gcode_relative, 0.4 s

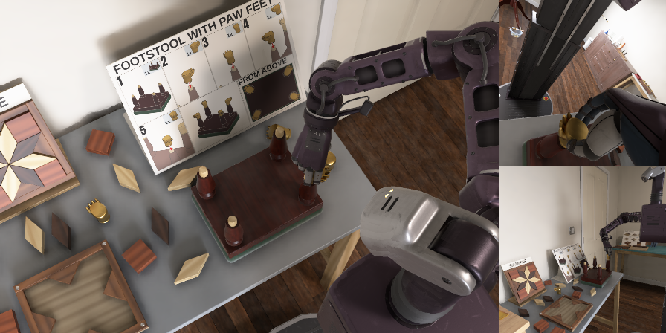R 385 -90 218, 0 0 -100, -73 68 0, 27, tips 13 18 104, 20 58 106, 6 58 105, -9 35 47, -18 35 43. Base. Camera -5 238 1314, 38 -18 -91, -44 -90 -1

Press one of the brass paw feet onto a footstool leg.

G91 G1 X-0.3 Y0.7 Z-3.1 A0.0 B0.0 C0.0 S11.8
M100 (thumb) 1.9 7.8 -4.5
M100 (index) -0.5 -3.9 -2.1
M100 (middle) -0.4 -4.6 -2.9
M100 (ring) -0.3 1.3 -0.1
